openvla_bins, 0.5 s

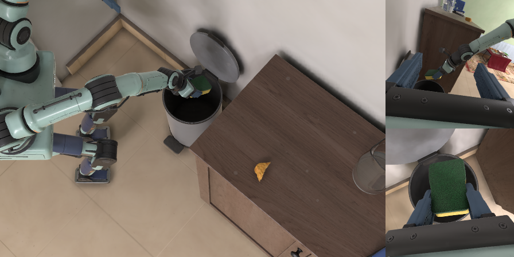R 3 -154 1923, 41 7 91, 56 77 -31, 55. L -219 -440 1741, 72 67 -19, -69 64 -35, 94. Camera 2263, -4 -33 -94

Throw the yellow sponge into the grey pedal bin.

116 142 217 132 127 113 146 128 128 128 128 128 128 255
